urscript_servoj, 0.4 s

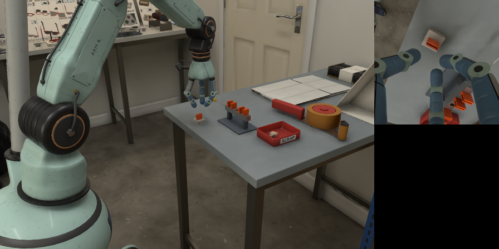R joints -19 20 95 -5 55 23, 465 158 80, 0 -1 -100, 100 -3 0, 24, tips 0 -32 147, 12 6 147, -12 7 147. Torso joints 155. Camera -118 -754 522, 44 78 -44, 86 -51 -4
servoj([-0.3301, 0.3515, 1.6560, -0.0889, 0.9529, 0.4091])
rq_move(213)
set_thumb([0.000, -0.032, 0.147])
set_index([0.012, 0.006, 0.147])
set_middle([-0.012, 0.007, 0.147])
set_torso([0.155])

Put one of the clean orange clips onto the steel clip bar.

servoj([-0.3411, 0.3719, 1.6825, -0.0865, 0.9067, 0.4217])
rq_move(212)
